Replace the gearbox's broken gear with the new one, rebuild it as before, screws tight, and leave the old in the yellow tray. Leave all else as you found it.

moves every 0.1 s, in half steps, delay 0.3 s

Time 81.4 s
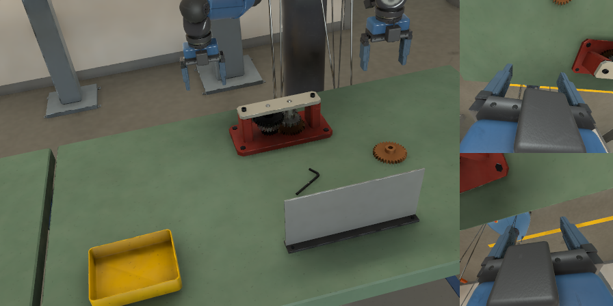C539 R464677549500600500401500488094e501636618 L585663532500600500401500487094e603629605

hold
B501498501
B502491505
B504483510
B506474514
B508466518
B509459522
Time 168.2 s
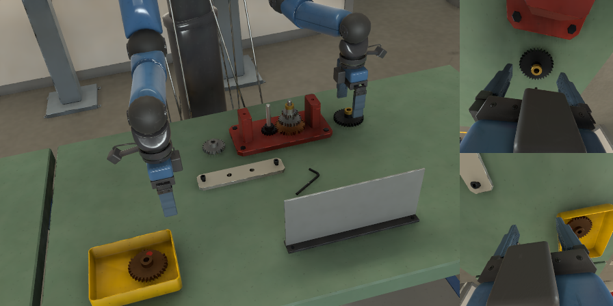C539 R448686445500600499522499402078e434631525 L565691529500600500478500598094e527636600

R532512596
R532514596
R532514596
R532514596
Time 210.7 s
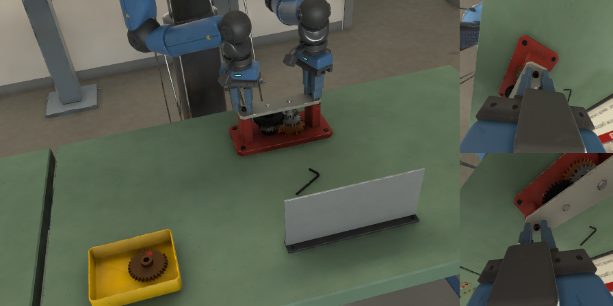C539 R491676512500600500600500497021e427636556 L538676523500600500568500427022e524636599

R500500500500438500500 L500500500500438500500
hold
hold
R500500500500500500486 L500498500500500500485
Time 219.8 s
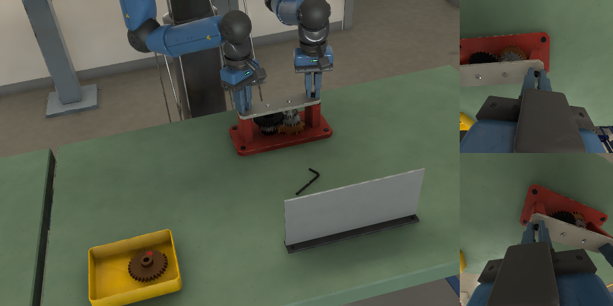C539 R491676512500600500577500564012e427636556 L538676523500600500599500490012e524636599

R500500500500602500500 L501500502502604499500
R500500500500602500500 L501500502502604499500
R498500501500602500500 L503500500500604500500
R498500501500604500500 L503500500500602500500
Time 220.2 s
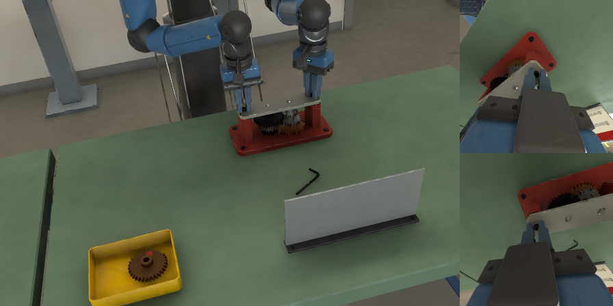C539 R491676512500600500600500495012e427636556 L538676523500600500567500425012e524636599

R498500501500604500500 L503500500502602499500
R498500501501602502500 L503500500500604497500
R498500501501602502500 L503500500499604498500
R498500501500602500500 L503500500500602500500
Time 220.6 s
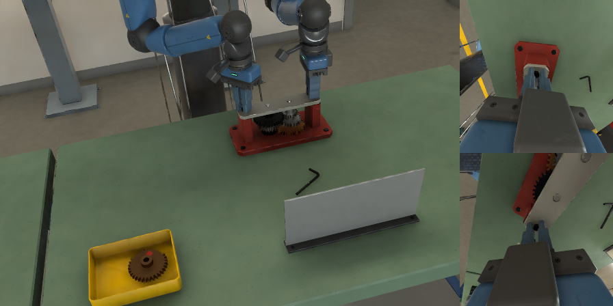C539 R491676512501600500567499426012e427636556 L538676523500600500495500400012e524636599

R498500501502602499500 L503500500500602500500
R498500501502604499500 L503500500502602499500
R498500501501604502500 L503500500500604497500
R498500501501602502500 L502500499499604498500
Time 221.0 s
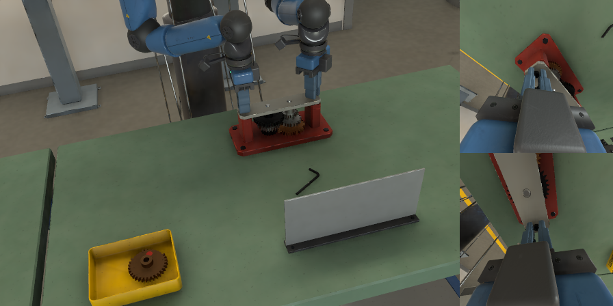C539 R491676512501600499496499400012e426636556 L538676523500600500426500433012e524636599

R498500501503602500500 L502500499500602500500
R500500503502602499500 L502500499500602500500
R500500503500602500500 L502500499500604500500
R500500503503602500500 L502500499499604498500
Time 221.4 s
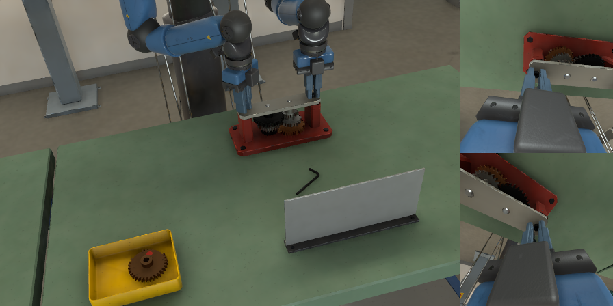C539 R491676512500600499427500432012e427636556 L538676523500600500400500505012e524636599

R500500503503602500500 L502500499499602498500
R500500503500602500500 L502500499500602500500
R500500503500604500500 L500500500500604500500
R500500500500604500500 L500500500499604498500
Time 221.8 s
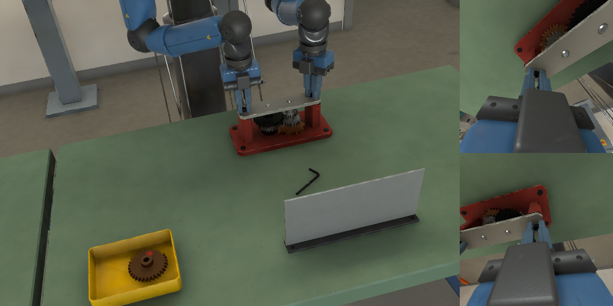C539 R491676512500600500400500504012e427636556 L538676523500600500433500574012e524636599

R499500498500604500500 L500500500500604500500
R497500500502604499500 L500500500500604500500
R498500501502604499500 L500500500500604500500
R498500501500596500510 L498500501500596500510
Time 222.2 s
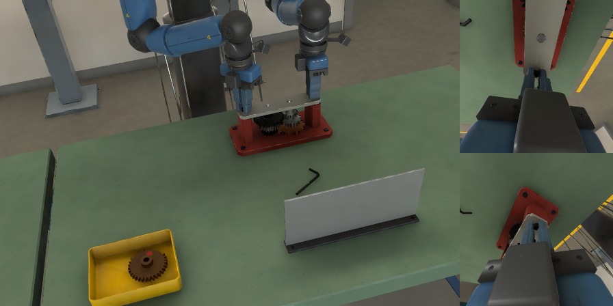C539 R491676512500600500431500573012e427636556 L538676523500600500504500600013e524636599

R498500501500560500508 L498500501500560500509
L501500502500522500500
hold
R501500502500500500500 L500500500
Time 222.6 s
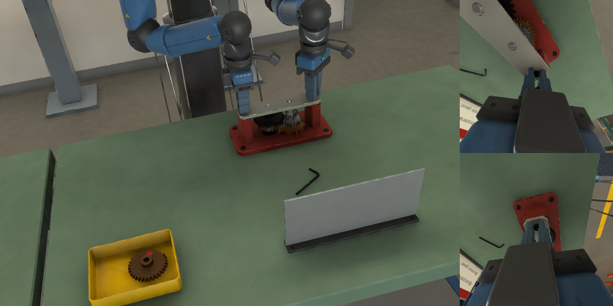C539 R491676512501600500496500600013e426636556 L538676523500600500569500573012e524636599

hold
hold
hold
R500488500500500500503
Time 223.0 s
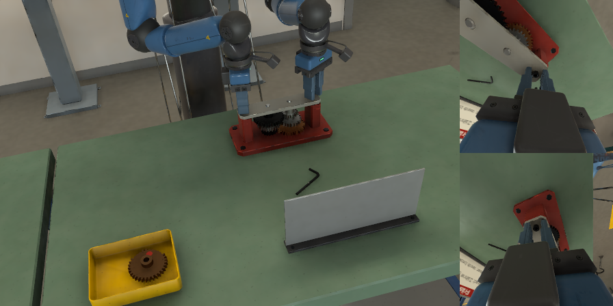C539 R491676513501600500500500600020e426636557 L538676523500600500572500570021e524636599

R502478496
R511478485500494500500
R524484473500486500500
R542494453501476502500
